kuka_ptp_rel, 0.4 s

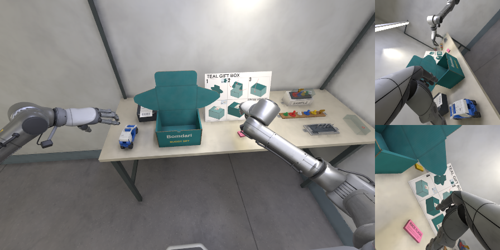R joints 24 46 -32 114 10 -77 26, 658 -350 1009, 20 -41 -89, 97 23 11, 88, tips 10 1 135, 24 101 138, 6 109 136, -11 110 131. L joints 18 64 -16 118 82 -51 -46, 611 320 1060, 45 -7 -89, -24 95 -20, 104, tips 9 10 133, 25 -112 135, 6 -113 135, -11 -113 131. Torso joints 840. Base. Head -5 46. Camera 135 -6 1539, 69 -6 -72, -8 -100 0

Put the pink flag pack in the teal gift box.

R: PTP_REL {A1 2.74, A2 -3.47, A3 -3.99, A4 -16.79, A5 -3.94, A6 8.65, A7 -2.29}
R: GRIP(95.3)
R: SET_thumb({thumb_x 0.0, thumb_y -14.9, thumb_z -2.7})
R: SET_index({index_x 0.5, index_y 9.3, index_z -2.7})
R: SET_middle({middle_x 0.0, middle_y 2.5, middle_z -0.1})
L: PTP_REL {A1 -0.09, A2 0.06, A3 0.06, A4 0.14, A5 -0.04, A6 0.03, A7 0.07}
